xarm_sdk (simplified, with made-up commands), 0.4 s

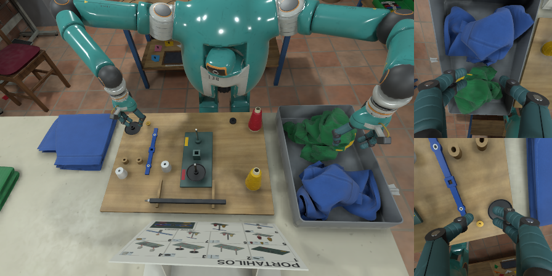R 325 -370 921, 1 0 -100, -22 -98 0, 34, tips 0 -26 145, 12 25 147, -12 25 147. L 499 369 1038, 0 0 -100, 0 -100 0, 58, tips 0 38 145, 12 -37 147, -12 -37 147. Base. Camera 877 -9 1622, -56 -7 -83, -4 100 -6
right.set_servo_cartesian([325.1, -369.5, 921.5, -180.0, -0.8, -12.6])
right.set_gripper_position(226)
right.move_thumb(0.0, -25.7, 145.4)
right.move_index(11.5, 24.8, 146.8)
right.move_middle(-11.5, 25.0, 146.7)
left.set_servo_cartesian([499.3, 369.1, 1037.6, 180.0, 0.1, 0.1])
left.set_gripper_position(391)
left.move_thumb(0.0, 38.2, 145.2)
left.move_index(11.5, -36.8, 146.7)
left.move_middle(-11.5, -36.8, 146.7)
base.move(0.0, 0.0, 0.0)

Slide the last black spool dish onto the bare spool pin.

right.set_servo_cartesian([292.9, -411.9, 893.9, -180.0, -0.5, -6.1])
right.set_gripper_position(227)
right.move_thumb(0.0, -25.8, 145.3)
right.move_index(11.5, 24.6, 146.7)
right.move_middle(-11.5, 25.2, 146.7)
left.set_servo_cartesian([499.3, 369.3, 1037.1, 180.0, 0.2, 0.1])
left.set_gripper_position(392)
left.move_index(11.5, -37.2, 146.8)
left.move_middle(-11.5, -37.2, 146.8)
base.move(-0.1, -0.1, 0.0)
